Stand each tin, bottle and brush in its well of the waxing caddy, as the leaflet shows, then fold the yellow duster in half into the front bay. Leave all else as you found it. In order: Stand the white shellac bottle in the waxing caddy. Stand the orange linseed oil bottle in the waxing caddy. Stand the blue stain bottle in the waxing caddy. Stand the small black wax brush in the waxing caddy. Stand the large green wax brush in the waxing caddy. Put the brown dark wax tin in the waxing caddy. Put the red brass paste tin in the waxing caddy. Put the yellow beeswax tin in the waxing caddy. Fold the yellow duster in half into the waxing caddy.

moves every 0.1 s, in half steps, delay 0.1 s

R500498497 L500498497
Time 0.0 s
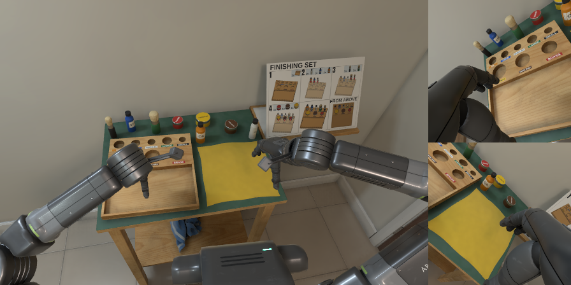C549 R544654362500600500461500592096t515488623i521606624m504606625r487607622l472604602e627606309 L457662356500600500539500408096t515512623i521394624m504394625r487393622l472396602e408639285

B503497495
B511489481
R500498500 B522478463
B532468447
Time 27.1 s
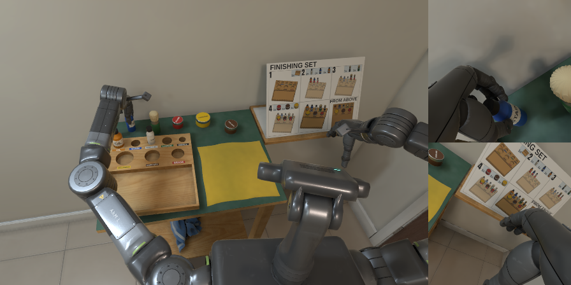C549 R601654384500600500492500600096t515488623i521606624m504606625r487607622l472604602e663606308 L423693446500600500523500403025t515475624i524436626m506434625r490460561l479460555e430654344

L502490499
L500478497r500499497l500500498
L505460488500502500500
L511442473500506500500
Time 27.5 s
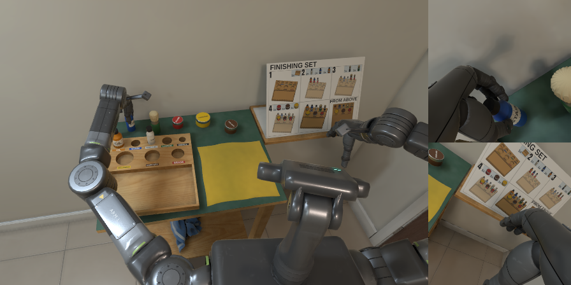C549 R601654385500600500492500600096t515488623i521606624m504606625r487607622l472604602e663606308 L423691445500600500523500403025t515475624i524436626m506434625r490459558l479460553e429653343

L520444446500516500500t502481495i498511497r500499498l500499499
L530464420500528500500t502480495m500509497
L534486409500532500500r500499499l500499499
L533496412499530498500r500498499l500499499
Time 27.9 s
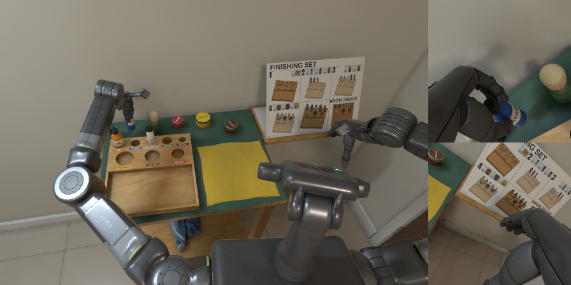C549 R601654384500600500492500600096t515488623i521606624m504606625r487607622l472604602e663606308 L428682434499600501509501400025t515475624i524436626m506434625r490458556l478459552e420652331

L527502433499522498500
L518508459499512498500
L510510481499506498500e490498482
hold
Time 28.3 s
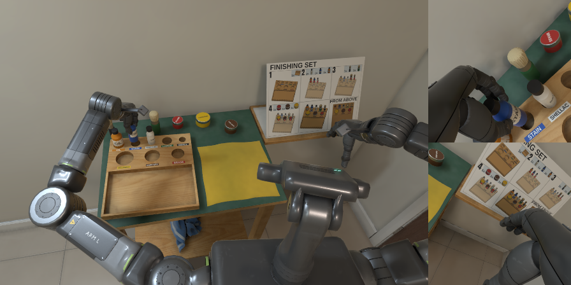C549 R601654384500600500492500600096t515488623i521606624m504606625r487607622l472604602e663606308 L432683422500600501497501400025t515475624i524436626m506434625r490457556l478458551e415654323

hold
hold
hold
hold
hold
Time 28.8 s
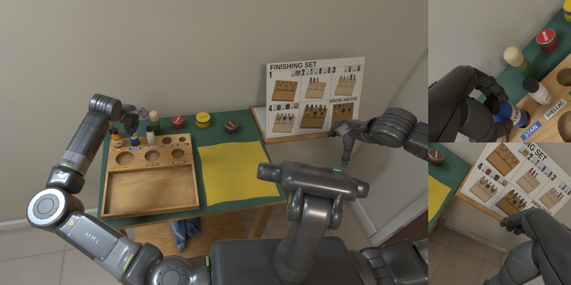C549 R601654384500600500492500600096t515488623i521606624m504606625r487607622l472604602e663606308 L432684422500600500496500400025t515475624i524436626m506434625r490457556l478458551e415653323

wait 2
L500500497
L502504496502500499500
L502508496
L502508499
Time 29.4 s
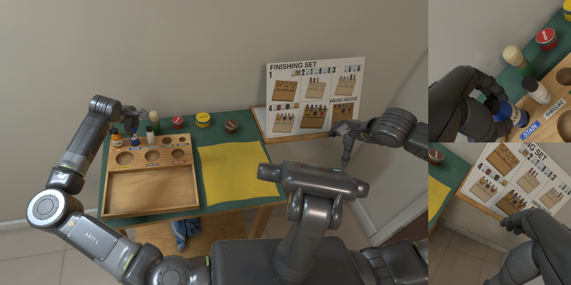C549 R601654384500600500492500600096t515488623i521606624m504606625r487607622l472604602e663606308 L433685421501600501496501400025t515475624i524436626m506434625r490457556l478458551e414654322

L502508499
L502508499
L500508497
L502508499
